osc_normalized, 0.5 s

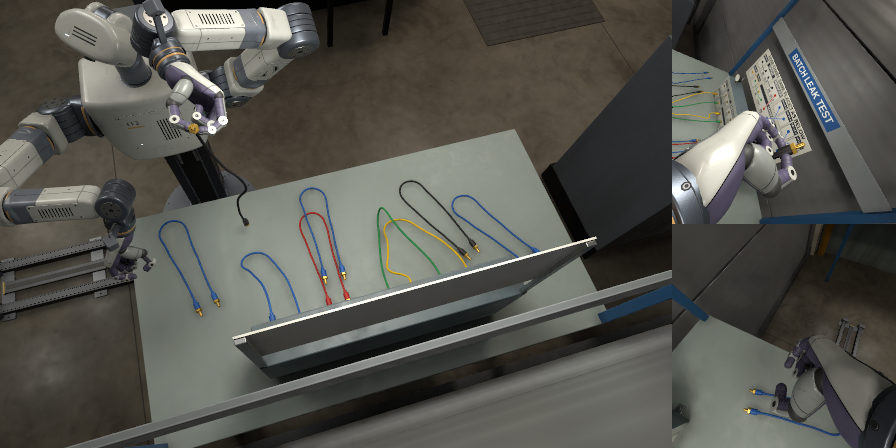R 531 -82 220, 41 40 -82, 10 -91 -39, 14, tips 17 26 106, 18 68 108, 6 44 75, -10 40 66, -21 39 60. L 485 159 661, 94 -33 -11, -31 -93 22, 3, tips 20 -33 106, 18 -57 108, 7 -45 62, -10 -42 56, -22 -42 51. Base. Camera 980 251 1350, -37 13 -92, 27 96 2

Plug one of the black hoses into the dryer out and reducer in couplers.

[0.212, -0.679, 0.075, -0.070, -0.004, -0.144, 0.71, 0.000, 0.000, 0.000, 0.000, 0.000, 0.000, 0.000, 0.000, 0.000, 0.000, 0.000, 0.000, 0.000, 0.000, 0.000, 0.488, -0.377, -0.035, 0.000, 0.000, 0.000, 1.00, 0.000, 0.000, 0.000, 0.000, 0.000, 0.000, 0.000, 0.000, 0.000, 0.000, 0.000, 0.000, 0.000, 0.000, 0.000, 0.000, 0.000, 0.000]
